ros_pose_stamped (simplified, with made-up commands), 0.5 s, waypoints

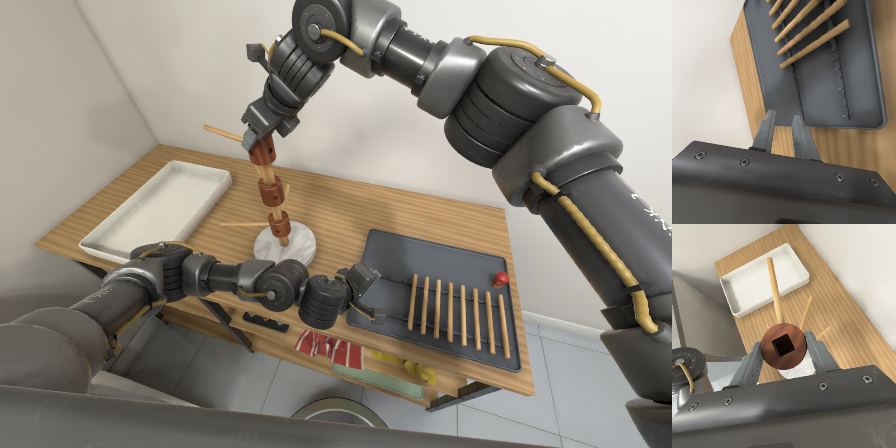R 606 213 419, 29 58 -77, 90 -44 0, 57. L 443 -52 141, 59 -49 -64, -42 50 -76, 24. Base. Camera 126 6 728, 64 6 -77, 9 -100 0
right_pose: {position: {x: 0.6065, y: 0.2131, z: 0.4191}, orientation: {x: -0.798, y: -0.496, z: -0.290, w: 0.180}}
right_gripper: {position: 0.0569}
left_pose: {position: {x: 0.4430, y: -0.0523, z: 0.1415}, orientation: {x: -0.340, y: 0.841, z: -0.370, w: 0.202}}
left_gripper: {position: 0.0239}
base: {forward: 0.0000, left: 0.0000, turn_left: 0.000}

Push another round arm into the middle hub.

right_pose: {position: {x: 0.6067, y: 0.2135, z: 0.4160}, orientation: {x: -0.799, y: -0.496, z: -0.288, w: 0.179}}
right_gripper: {position: 0.0470}
left_pose: {position: {x: 0.4616, y: -0.1577, z: 0.0944}, orientation: {x: -0.073, y: 0.926, z: -0.206, w: 0.307}}
